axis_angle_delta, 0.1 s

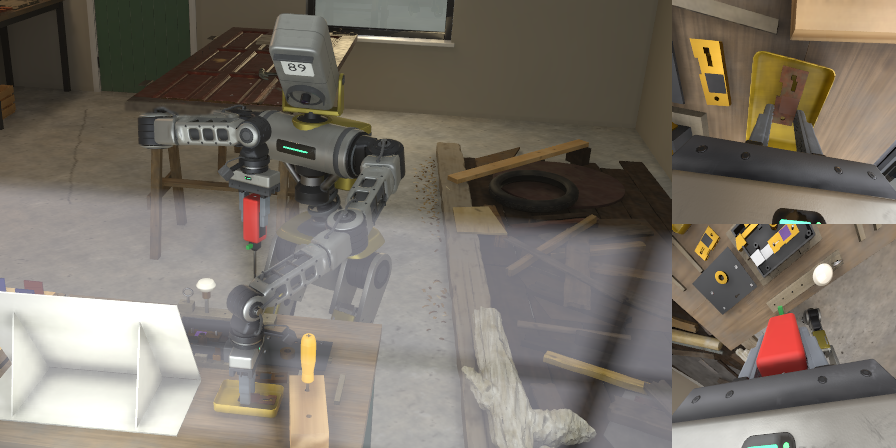R 328 40 271, 0 0 -100, 6 -100 0, 42. L 605 238 26, 0 0 -100, 90 43 0, 29. Base. Camera 1733 1149 1027, -78 -49 -39, -55 84 3

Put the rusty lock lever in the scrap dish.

right position: 0.0 0.0 0.1; gripper: 3.2
left position: 0.0 0.0 -0.8; rotation: 0.45 -0.89 -0.07 0.2; gripper: 0.0
base: 0.0 0.0 0.0
